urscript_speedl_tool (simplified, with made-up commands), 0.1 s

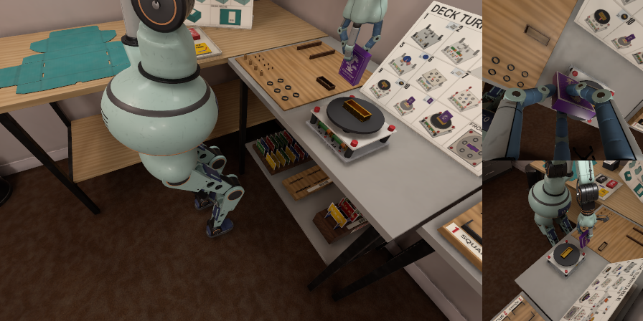R 304 291 622, 12 99 6, 43 0 -90, 18, tips 0 -20 144, 14 6 145, -14 6 145. Base. Camera 1278, 1 77 64, 100 -2 0

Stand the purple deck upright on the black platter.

speedl(in_tool([-0.110, 0.204, -0.030, 0.00, 0.17, -0.03]), a=5)
rq_move(249)
set_thumb([0.000, 0.000, 0.000])
set_index([0.009, 0.012, 0.000])
set_middle([0.000, 0.000, 0.000])
set_base([0.000, 0.000, 0.00])
